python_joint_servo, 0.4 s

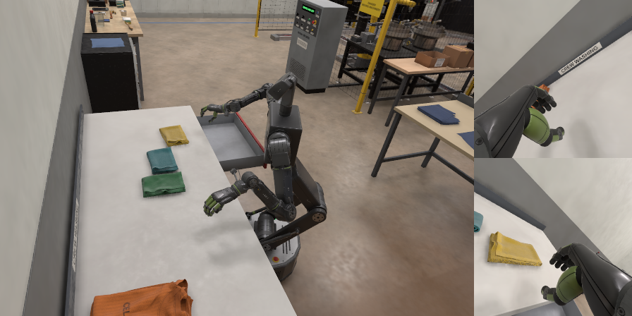R joints 61 83 -75 129 10 -55 85, 492 -346 955, 50 -7 -86, 85 -13 51, 47, tips 15 16 124, 21 78 125, 4 78 125, -13 78 122, -27 80 110. L joints -17 29 53 139 28 -80 17, 325 517 962, 36 23 -91, -75 -51 -43, 43, tips 15 -18 124, 21 -76 125, 4 -76 125, -12 -76 121, -28 -79 109. Torso joints 385. Base. Camera 206 1553 2001, 2 -82 -58, -99 -8 8
right.servo_j([1.060, 1.448, -1.313, 2.260, 0.170, -0.955, 1.478])
right.gripper.move(0.047)
right.move_thumb(0.015, 0.016, 0.124)
right.move_index(0.021, 0.078, 0.125)
right.move_middle(0.004, 0.078, 0.125)
right.move_ring(-0.013, 0.078, 0.122)
right.move_little(-0.027, 0.080, 0.110)
left.servo_j([-0.295, 0.504, 0.917, 2.424, 0.497, -1.402, 0.301])
left.gripper.move(0.043)
left.move_thumb(0.015, -0.018, 0.124)
left.move_index(0.021, -0.076, 0.125)
left.move_middle(0.004, -0.076, 0.125)
left.move_ring(-0.012, -0.076, 0.121)
left.move_little(-0.028, -0.079, 0.109)
torso.move(0.385)
base.move(0.000, 0.000, 0.000)

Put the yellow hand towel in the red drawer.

right.gripper.move(0.048)
right.move_thumb(0.015, 0.015, 0.124)
right.move_index(0.021, 0.077, 0.125)
right.move_ring(-0.013, 0.077, 0.122)
right.move_little(-0.027, 0.079, 0.110)
left.gripper.move(0.044)
left.move_index(0.021, -0.075, 0.125)
left.move_little(-0.027, -0.078, 0.109)
base.move(0.010, 0.003, -0.012)
